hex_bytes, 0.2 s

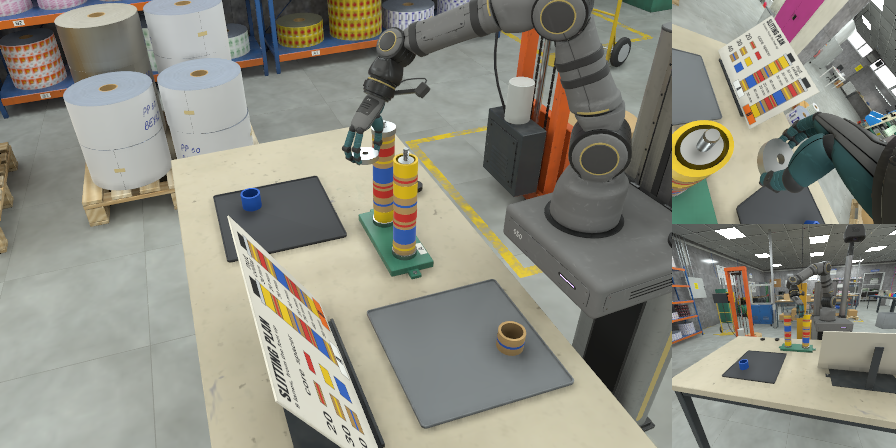R 29 601 1059, 0 100 0, -72 0 -70, 43, tips 13 10 104, 18 66 105, 3 66 105. Base. Camera 1646, -3 59 81, 100 5 0

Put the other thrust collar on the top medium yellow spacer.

8E97026EA80D8077A6A5B800800800800800800800800800800800800
